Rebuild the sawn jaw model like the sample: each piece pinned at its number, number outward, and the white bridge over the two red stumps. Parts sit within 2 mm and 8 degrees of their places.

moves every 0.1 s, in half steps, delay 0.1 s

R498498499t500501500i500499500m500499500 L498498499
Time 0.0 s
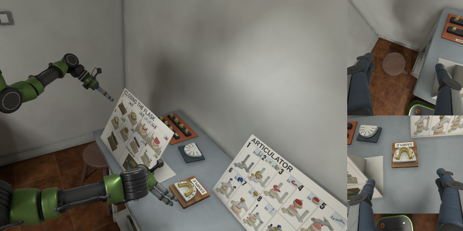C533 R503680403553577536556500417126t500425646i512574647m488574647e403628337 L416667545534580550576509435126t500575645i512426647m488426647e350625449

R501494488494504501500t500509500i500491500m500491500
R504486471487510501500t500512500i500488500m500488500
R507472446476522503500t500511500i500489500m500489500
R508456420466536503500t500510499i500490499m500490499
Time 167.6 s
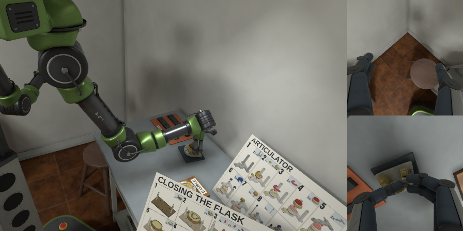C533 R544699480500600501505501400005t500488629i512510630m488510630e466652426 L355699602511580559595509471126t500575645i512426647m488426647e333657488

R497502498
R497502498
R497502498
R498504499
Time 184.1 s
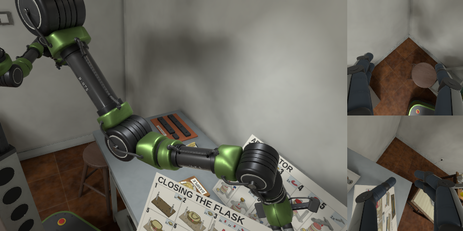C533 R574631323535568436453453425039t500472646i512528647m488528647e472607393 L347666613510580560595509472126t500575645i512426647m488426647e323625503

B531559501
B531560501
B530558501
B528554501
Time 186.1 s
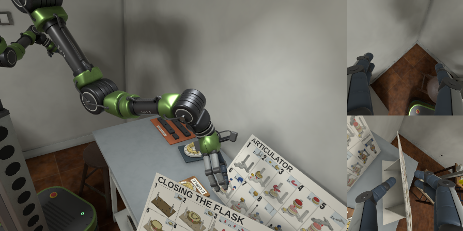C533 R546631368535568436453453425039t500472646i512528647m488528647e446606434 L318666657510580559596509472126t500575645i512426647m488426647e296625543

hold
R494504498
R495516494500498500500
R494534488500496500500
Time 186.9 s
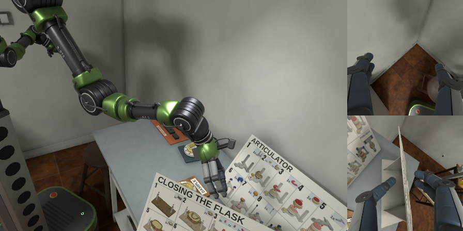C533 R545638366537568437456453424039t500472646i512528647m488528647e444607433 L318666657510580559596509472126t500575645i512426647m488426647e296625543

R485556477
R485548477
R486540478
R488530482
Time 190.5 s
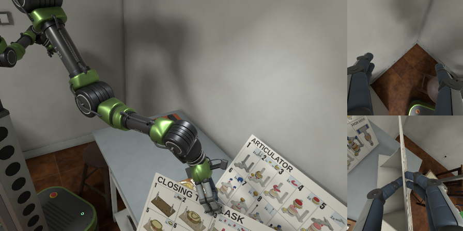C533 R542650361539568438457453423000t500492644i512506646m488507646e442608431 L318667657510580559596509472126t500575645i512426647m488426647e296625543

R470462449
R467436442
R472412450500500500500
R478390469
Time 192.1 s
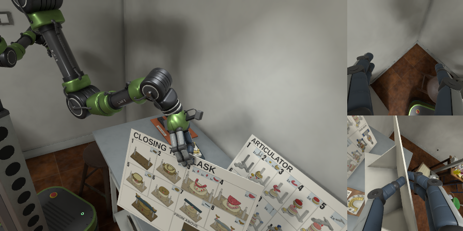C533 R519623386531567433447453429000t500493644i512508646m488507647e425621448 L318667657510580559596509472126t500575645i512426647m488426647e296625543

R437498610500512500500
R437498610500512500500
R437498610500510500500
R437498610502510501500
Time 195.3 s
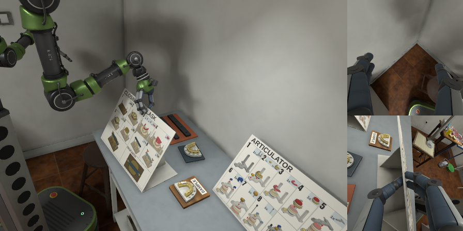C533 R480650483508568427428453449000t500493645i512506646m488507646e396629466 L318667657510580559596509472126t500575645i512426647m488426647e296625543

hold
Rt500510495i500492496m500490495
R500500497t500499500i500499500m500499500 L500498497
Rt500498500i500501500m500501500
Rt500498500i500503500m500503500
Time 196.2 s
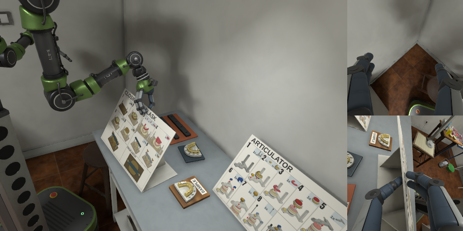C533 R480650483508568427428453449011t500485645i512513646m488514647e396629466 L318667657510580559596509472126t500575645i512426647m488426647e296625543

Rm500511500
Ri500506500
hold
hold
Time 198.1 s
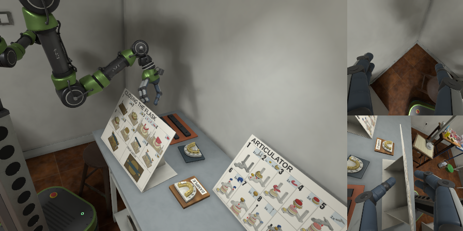C533 R486638487508568427428453449039t500471645i512527647m488527647e405628473 L318667657510580559596509472126t500575645i512426647m488426647e296625543

hold
hold
R501502498
hold
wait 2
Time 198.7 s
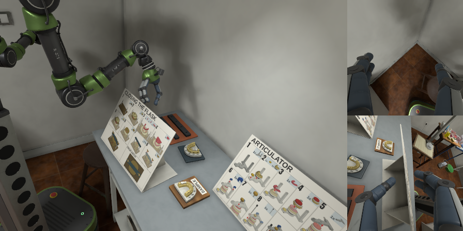C533 R486639487508568427428453449039t500471645i512527647m488527647e405628473 L318667657510580559596509472126t500575645i512426647m488426647e296625543

hold
hold
hold
hold
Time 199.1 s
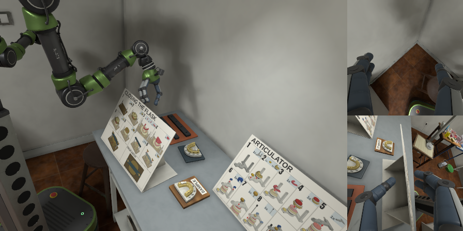C533 R486639487508568427428453449039t500471645i512527647m488527647e405628473 L318667657510580559596509472126t500575645i512426647m488426647e296625543

hold
hold
hold
hold
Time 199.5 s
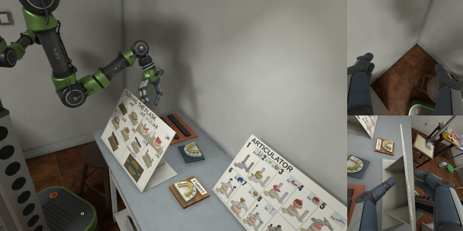C533 R486639487508568427428453449039t500471645i512527647m488527647e405628473 L318667657510580559596509472126t500575645i512426647m488426647e296625543

done
